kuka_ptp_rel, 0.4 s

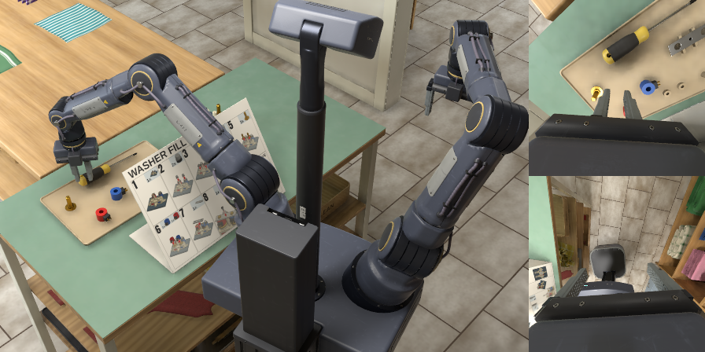R joints -14 14 11 86 -21 90 27, 418 -152 364, 0 0 -100, 0 -100 0, 110. L joints 83 33 -20 70 16 59 -67, 19 733 93, 0 0 -100, 60 -80 0, 24. Torso joints 584. Base. Camera -909 -441 1383, 62 39 -68, 51 -86 -2

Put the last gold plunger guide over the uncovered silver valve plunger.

R: PTP_REL {A1 0.04, A2 0.01, A3 -0.02, A4 -0.01, A5 0.01, A6 -0.02, A7 -0.06}
L: PTP_REL {A1 6.51, A2 5.59, A3 0.42, A4 -6.84, A5 2.93, A6 2.10, A7 -2.50}
